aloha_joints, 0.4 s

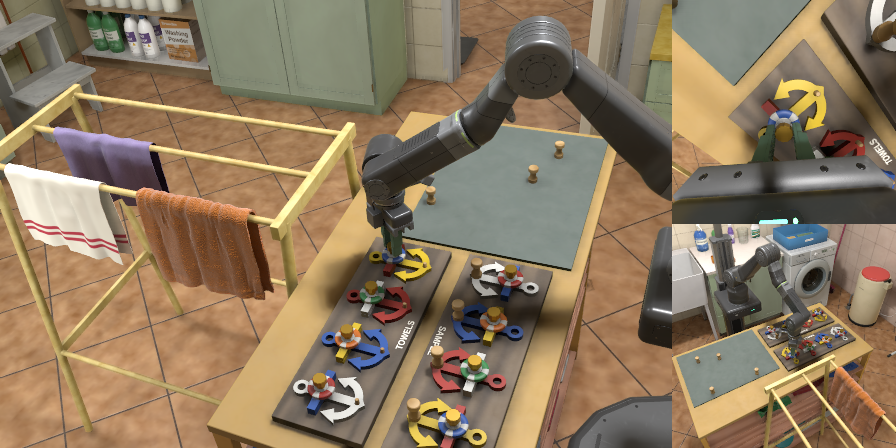R joints -14 58 66 0 56 141, 669 80 68, 0 0 -100, -79 61 0, 24. Torso joints 538. Base. Camera 179 1142 1109, 39 -67 -64, -90 -41 -12
[-0.237, 1.018, 1.150, -0.001, 0.976, 2.466, 0.22, 0.538, 0.000, 0.000, 0.000]

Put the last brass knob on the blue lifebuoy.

[-0.237, 1.017, 1.154, -0.003, 0.963, 2.975, 0.35, 0.537, 0.000, 0.000, 0.000]
